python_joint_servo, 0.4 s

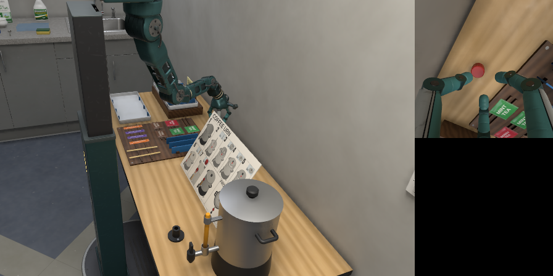R joints -30 21 69 -22 -55 -146, 513 210 839, 2 -1 -100, -100 -5 -2, 45, tips 0 -31 152, 27 15 153, -27 15 152. Torso joints 778. Base. Camera -227 -1228 1734, 37 77 -52, 92 -39 6
arm.servo_j([-0.527, 0.360, 1.207, -0.390, -0.951, -2.541])
arm.gripper.move(0.045)
arm.move_thumb(0.000, -0.031, 0.152)
arm.move_index(0.027, 0.015, 0.153)
arm.move_middle(-0.027, 0.015, 0.152)
torso.move(0.778)
base.move(0.000, 0.000, 0.000)

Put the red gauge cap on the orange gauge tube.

arm.servo_j([-0.527, 0.384, 1.133, -0.369, -0.904, -2.553])
arm.move_middle(-0.026, 0.015, 0.153)
